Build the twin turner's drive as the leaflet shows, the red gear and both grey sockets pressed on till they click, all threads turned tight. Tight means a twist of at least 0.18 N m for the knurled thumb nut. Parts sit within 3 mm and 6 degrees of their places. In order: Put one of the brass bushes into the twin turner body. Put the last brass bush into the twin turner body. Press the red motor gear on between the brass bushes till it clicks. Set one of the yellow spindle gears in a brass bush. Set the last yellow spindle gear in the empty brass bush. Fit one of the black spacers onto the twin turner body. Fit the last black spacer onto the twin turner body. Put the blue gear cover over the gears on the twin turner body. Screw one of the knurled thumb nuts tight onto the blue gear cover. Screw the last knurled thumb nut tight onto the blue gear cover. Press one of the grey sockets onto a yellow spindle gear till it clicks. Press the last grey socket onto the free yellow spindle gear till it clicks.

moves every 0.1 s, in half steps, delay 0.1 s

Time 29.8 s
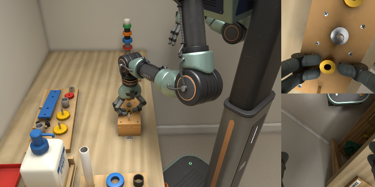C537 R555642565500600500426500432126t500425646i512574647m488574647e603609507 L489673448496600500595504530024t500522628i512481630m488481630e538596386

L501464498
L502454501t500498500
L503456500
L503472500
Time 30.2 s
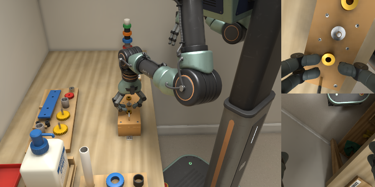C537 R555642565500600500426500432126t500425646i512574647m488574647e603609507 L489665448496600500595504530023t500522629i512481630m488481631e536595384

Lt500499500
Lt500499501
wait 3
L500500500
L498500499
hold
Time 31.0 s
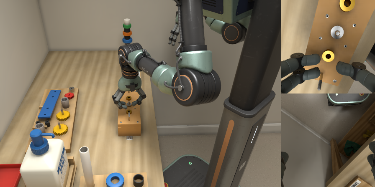C537 R555642565500600500426500432126t500425646i512574647m488574647e603609507 L489664448496600500595504530022t500520630i512481630m488481631e535595383

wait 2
Lt500501501i500499501m500499500
Lt500508507i500492507m500492506
Lt500523515i500475516m500475515
Lt500541516i500462516m500461516
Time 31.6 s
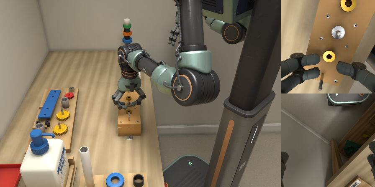C537 R555642565500600500426500432126t500425646i512574647m488574647e603609507 L489664448496600500595504530025t500522631i512479632m488480632e535595383

Lt500543510i500457510m500457510
Lt500533502
Lt500519498i500480498m500481498
hold
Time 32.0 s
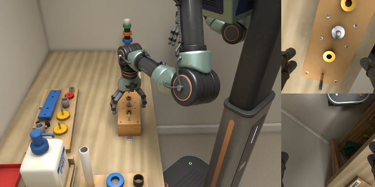C537 R555642565500600500426500432126t500425646i512574647m488574647e603609507 L489664448496600500595504530115t500567647i512435648m488435648e535595383

Lm500495499
L499498504500498500500t500495500i500504500m500505500
L484492518500488500500t500488500i500512500m500512500
L468488533500476500500t500488500
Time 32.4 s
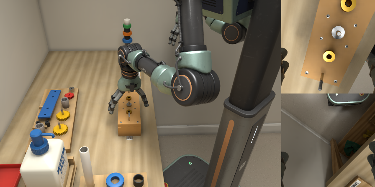C537 R555642565500600500426500432126t500425646i512574647m488574647e603609507 L489664448496600500595504530126t500574646i512427647m488427647e535595383

L456488544500468500500t500490499i500510499m500510499
L451494550500462500500t500493499i500510499m500511499
L451498553500460500500t500494500i500511500m500512500
L451500553501458498500t500495500i500512500m500511500
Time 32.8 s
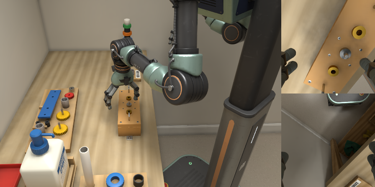C537 R555642565500600500426500432126t500425646i512574647m488574647e603609507 L480663458496600499585504552098t500559645i512443646m488445646e528603396

L450502552501460498500t500494500i500506500m500506500
L451502550500460500500t500492500i500505500m500504500
L451502550500460500500t500492500i500503500
L451502550500460500500t500501500i500504500m500504500
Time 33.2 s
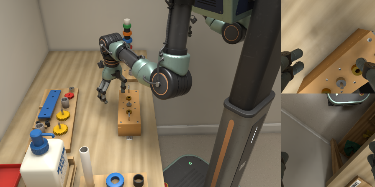C537 R555642565500600500426500432126t500425646i512574647m488574647e603609507 L469664469498600498567503574083t500552646i512452647m488453646e520607410

L451502553502460501500t500496500i500508500m500508500
L451504553502458501500t500499500i500501500m500501500
L451502550502460501500t500492500i500504500m500504500
L452502548501460498500t500498500i500497500m500496500
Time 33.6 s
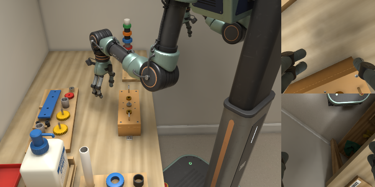C537 R555642565500600500426500432126t500425646i512574647m488574647e603609507 L460665479499600498546502589075t500549646i512457647m488458646e514608420

L452502548501460498500i500497500
L451502550502460501500
L450502552502460501500
L452502551502460501500
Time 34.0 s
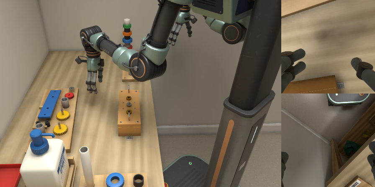C537 R555642565500600500426500432126t500425646i512574647m488574647e603609507 L450665489500600498519502598075t500547646i512455647m488455646e505607433

L452502551502460501500
L459502544502464501500
L475500526502478501500
hold
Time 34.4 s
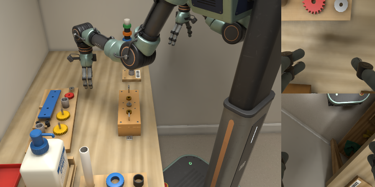C537 R555643565500600500426500432126t500425646i512574647m488574647e603609507 L440667501500600499489501599076t500547646i512454647m488454646e496602446

hold
hold
hold
B501499501
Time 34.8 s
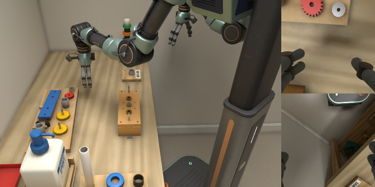C537 R555642565500600500426500432126t500425646i512574647m488574647e604609507 L440666501500600499488501599076t500547646i512454647m488454646e496602446

B505496510
B512490526
B520483544
B527477558
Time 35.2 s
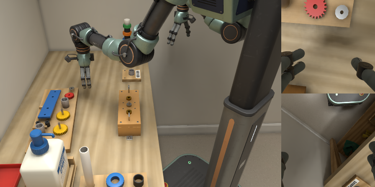C537 R551642566500600500428500430126t500425646i512574647m488574647e602609510 L438666498500600500485500599076t500547646i512454647m488454646e497602446

B533473568
B534473571
B532474567
B527478559
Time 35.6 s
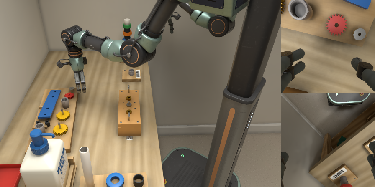C537 R528643577500600500444500417126t500425646i512574647m488574647e587609533 L431667487500600499465501594076t500547646i512454647m488454646e499602447

B522482547
B513490530
B505496511
hold
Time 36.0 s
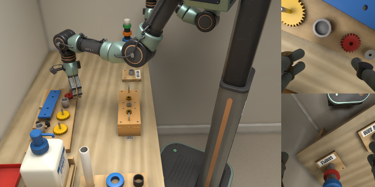C537 R513643579500600500454500411126t500425646i512574647m488574647e579609541 L427667479500600499455501589076t500547646i512454647m488454646e500602446

hold
L501498498
hold
hold
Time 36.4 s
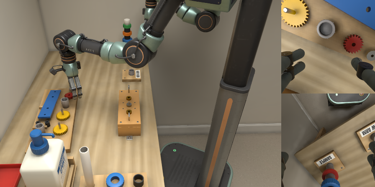C537 R514642578500600500454500411126t500425646i512574647m488574647e580609541 L428666479500600499455501589076t500547646i512454647m488454646e500602446

hold
hold
hold
hold
